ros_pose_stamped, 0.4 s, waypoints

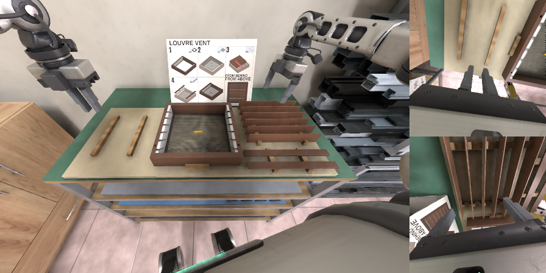R 504 -432 148, -3 16 -99, -99 9 5, 110. L 522 194 200, 0 0 -100, -29 -96 0, 20. Base. Head -17 49. Camera 115 -23 440, 63 -19 -75, -29 -96 0
right_pose: {position: {x: 0.5042, y: -0.4324, z: 0.1484}, orientation: {x: -0.669, y: 0.739, z: 0.070, w: 0.041}}
right_gripper: {position: 0.1100}
left_pose: {position: {x: 0.5224, y: 0.1942, z: 0.1997}, orientation: {x: 0.989, y: -0.146, z: 0.000, w: 0.001}}
left_gripper: {position: 0.0203}
base: {forward: 0.0000, left: 0.0000, turn_left: 0.000}
head: {pan: -0.299, tilt: 0.849}

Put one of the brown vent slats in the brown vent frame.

right_pose: {position: {x: 0.5278, y: -0.4625, z: 0.1775}, orientation: {x: -0.597, y: 0.802, z: -0.002, w: 0.001}}
left_pose: {position: {x: 0.5224, y: 0.1941, z: 0.1999}, orientation: {x: 0.989, y: -0.146, z: 0.000, w: 0.001}}
